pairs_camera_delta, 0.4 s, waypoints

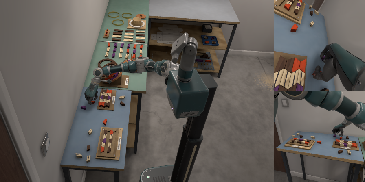R -317 81 1959, -7 75 66, -43 57 -70, 19, tips 16 23 106, 17 71 108, 6 44 74, -10 41 66, -21 39 60. Base. Camera 1433, 5 -74 -67

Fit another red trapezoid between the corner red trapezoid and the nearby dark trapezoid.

position x=-19 y=-10 z=+35 rotation rx=+0.9 ry=-8.1 rz=-7.5 grip=+1 thumb thumb_x=+0 thumb_y=-1 thumb_z=+0 index index_x=+0 index_y=+0 index_z=+0 middle middle_x=+0 middle_y=+0 middle_z=+0 ring ring_x=+0 ring_y=+0 ring_z=+0 little little_x=+0 little_y=+0 little_z=-1 | base forward=+0 left=+0 turn_left=+0.0
